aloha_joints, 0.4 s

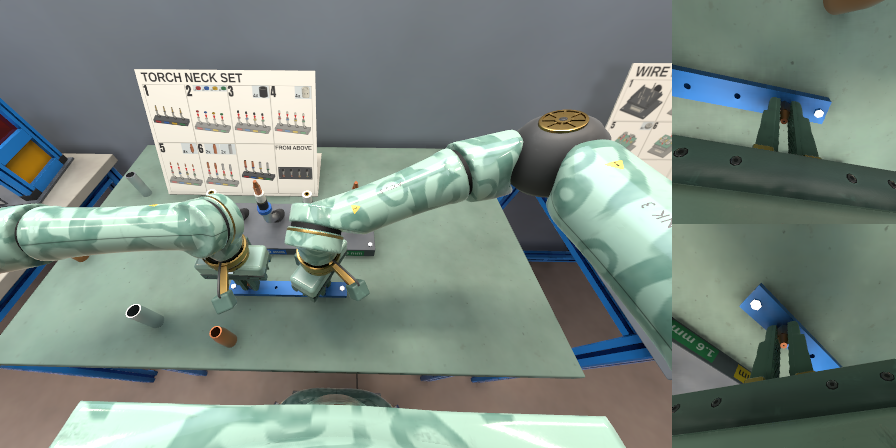R joints 96 4 -110 107 -125 85 20, 354 33 27, 1 0 -100, -87 50 -1, 10. L joints 76 50 -91 130 99 -104 -66, 354 184 28, 0 0 -100, 0 100 0, 10. Torso joints 282. Base. Camera 162 2 508, 59 1 -81, 2 -100 0
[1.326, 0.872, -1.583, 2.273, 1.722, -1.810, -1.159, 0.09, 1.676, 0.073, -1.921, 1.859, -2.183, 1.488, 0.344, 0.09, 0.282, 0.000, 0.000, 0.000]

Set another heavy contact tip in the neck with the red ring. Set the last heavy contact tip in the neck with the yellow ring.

[1.329, 0.873, -1.583, 2.277, 1.727, -1.813, -1.156, 0.00, 1.688, 0.075, -1.912, 1.867, -2.173, 1.497, 0.341, 0.00, 0.282, 0.000, 0.000, 0.000]
